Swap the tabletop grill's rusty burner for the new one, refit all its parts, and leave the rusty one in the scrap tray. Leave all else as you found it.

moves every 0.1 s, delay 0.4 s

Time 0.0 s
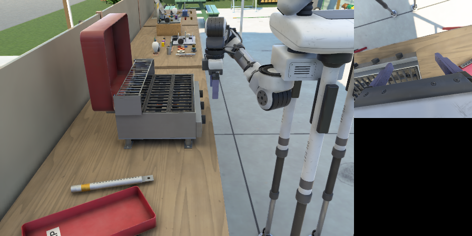C527 R531607512501600500496500400110e552575596

hold
R500497500
R500490500e500491500
R500482500e500482500
R500475500e500476500
R500473500e500476499
R500476500e500477499
R500480500e500479500
R500488500e500483502
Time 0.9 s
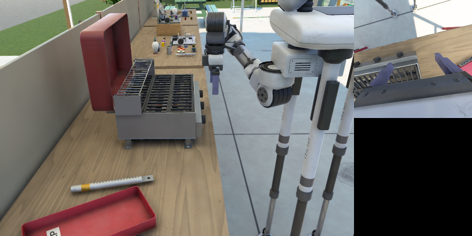C527 R531601512501600500496500400110e552569596

hold
hold
R500500500
hold
hold
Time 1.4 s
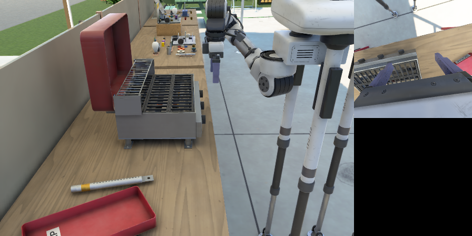C527 R531592512501600500496500400110e552560596

hold
B500498500
B500493500
B501486500
B501480500
B502474500
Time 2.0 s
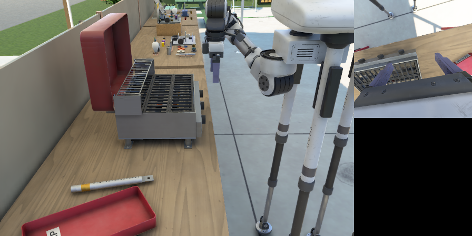C527 R531592512501600500496500400110e552560596

B502470499
B502465499
B502462499
B502458500
B502456500
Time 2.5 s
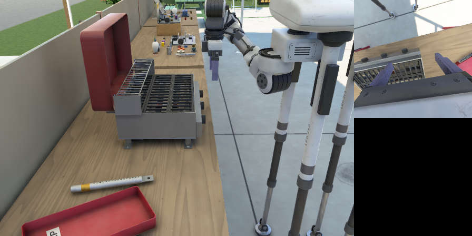C527 R531592521501600500496500400110e552560606

B502455500
B502455499
B502455499
B502456499
B503458500
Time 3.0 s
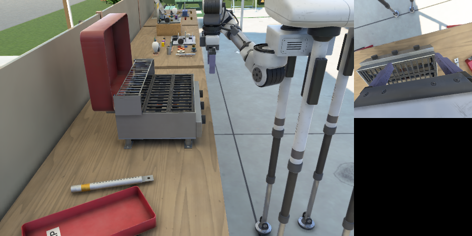C527 R530592542501600500496500400110e552560627

B502460500
B502464500
B501469499
B502474499
B501479500
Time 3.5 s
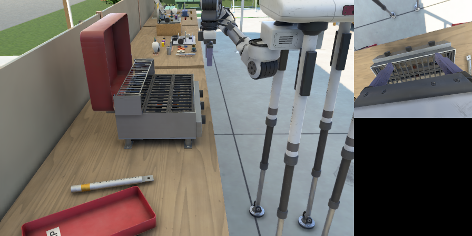C527 R530592562501600500495500400110e552560645

B501484500
B500490500
hold
hold
hold
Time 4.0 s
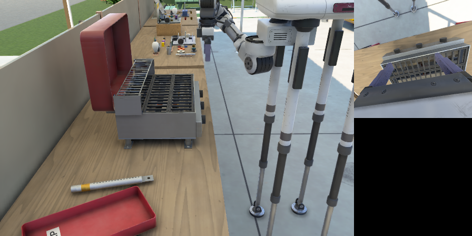C527 R530592578501600500495500400110e552560662

hold
hold
R488502498500512500460
R475503496500525500460
R467504496500536500460e495491492
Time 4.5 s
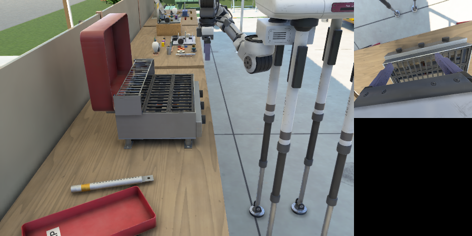C527 R530592580501600500495500400110e552560663

R467504496499540500469e484503492
R466505496499542500500e482505492
R466505496500542501500e482504491
R466504495500542501500e481505490
R467504495500542501500e484502489
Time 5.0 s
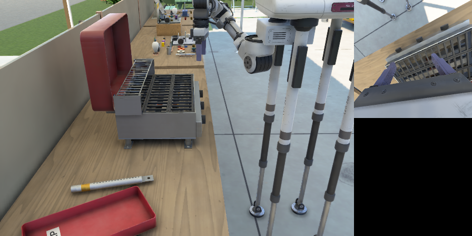C527 R520594579501600500460501408079e550558660

R466504496500543500500e485502489
R466504496500543501500e483504489
R466505495499542501500e483505489
R466505495499542501500e483505488
R467504496500542500500e484504487
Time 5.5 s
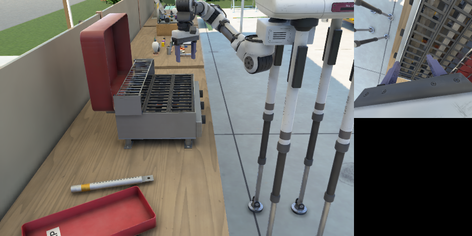C527 R505596577501600500412500452069e542559657

R467504496500542500500e486500486
R466504496500542501500e484504486
R466504495500542501500e485502485
R467505495500542500500e487498483
R466504495500543501500e485503483
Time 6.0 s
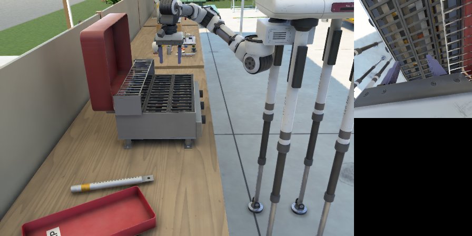C527 R486598575500600500405500531069e532561649

R467504496500543501500e484505483
R467505496499542500500
R468505496499540500500
R472504496500536501500
R482502497500523501500
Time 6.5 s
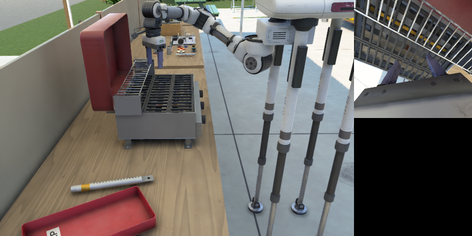C527 R471600573500600500444499583069e526562642

hold
R499500500
hold
hold
R499511499
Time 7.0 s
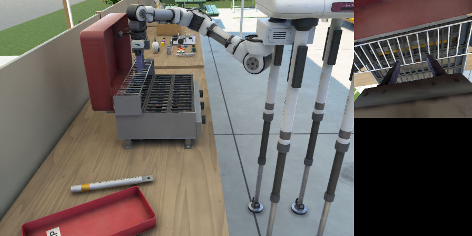C527 R457602571499600500503500600069e520561634

R498521498500500499500
R498523498
R499516499
R500507500
hold
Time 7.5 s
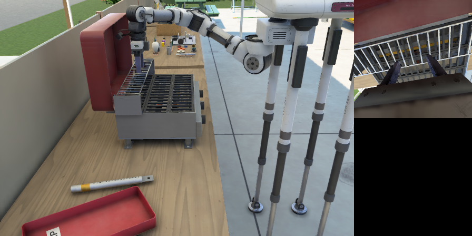C527 R456606571500600500504500600069e520563634

hold
R500500500500500500460
R500500500500500500460
R500500500500500500460
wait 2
R500500500500500500460
R500500500500500500490
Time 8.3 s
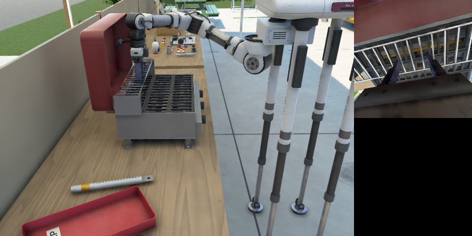C527 R456610571500600500504500600069e519565635

R500500500500500500490
R500500500500500500490
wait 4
R500491500
R502481503
R507477512
R514481525
R520489539
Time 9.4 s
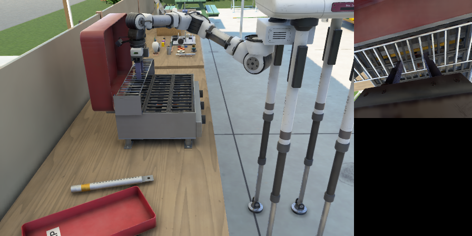C527 R456610571500600500504500600056e519565635

R525495547
R527499551
R528500551
R527500551
R527500551
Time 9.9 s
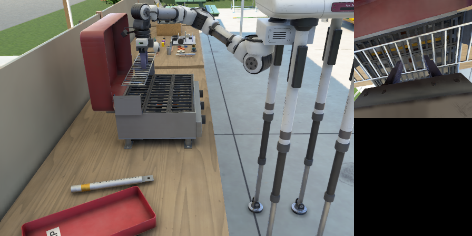C527 R463602585500600500504500600056e529561645

R527501552
R528502551
R528503551
R527504551
R527505551
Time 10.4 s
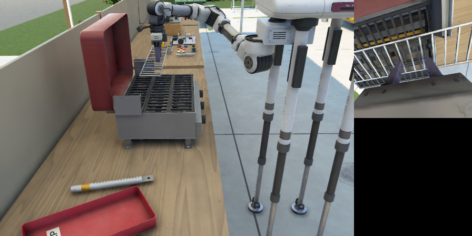C527 R477603610500600500504500600056e549563663

R527506551501500500500
R527508551
R526509551
R526511550
R526512549e542505505
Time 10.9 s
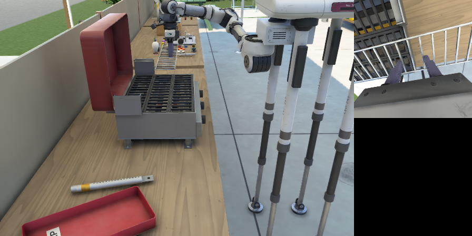C527 R490605633500600499504501600056e566567673

R526512549e542502502
R527512550e538505501
R526512550e534509501
R526513550e533500497
R526513550e530499496
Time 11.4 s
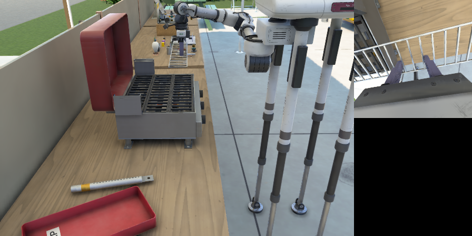C527 R504610658500600500504500600056e587574679

R526515549e526505497
R523524544
R520533538
R515543528
R510550519
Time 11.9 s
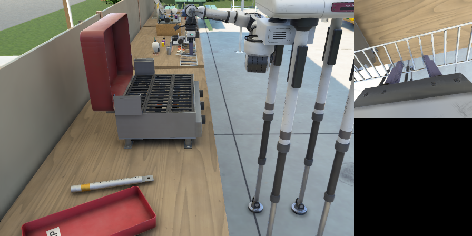C527 R518617683500600500504500600056e605575678

R504555509
R501557504
R500557501500501500500
R500555500
R500547499
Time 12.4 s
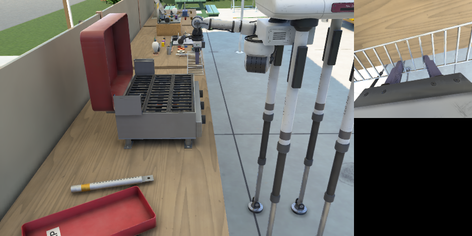C527 R526637698500600500504500600056e614586678

R500537500
R500525500
R500516500500500500513
R500507500
hold
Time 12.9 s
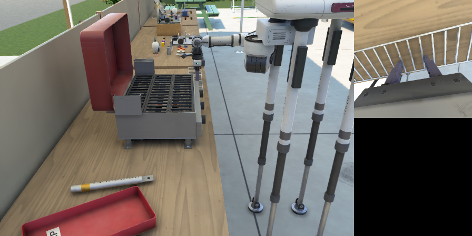C527 R526664698500600500504500600056e615599680

hold
hold
hold
hold
hold
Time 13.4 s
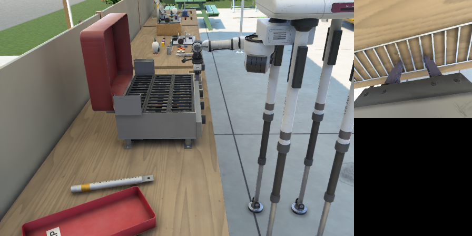C527 R526669698500600500505500600063e614602680

R499490493
R498476487
R496462476
R494460464e500481499
R492461455e495483500
R492464452500500500514
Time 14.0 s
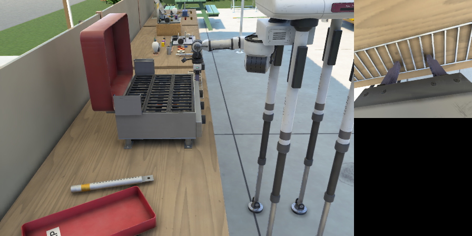C527 R526667697500600500504500600069e614602680

R492464451
R492466451
R492465451
R492465451
R491467450499499500500
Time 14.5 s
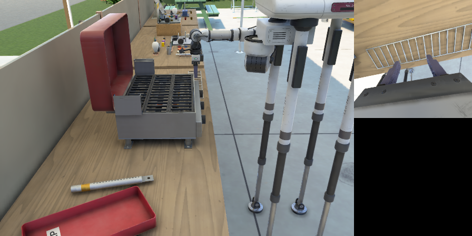C527 R522646675500600501505499600069e613590679

R491470448
R491475446
R491480444
R490487442
R490493441
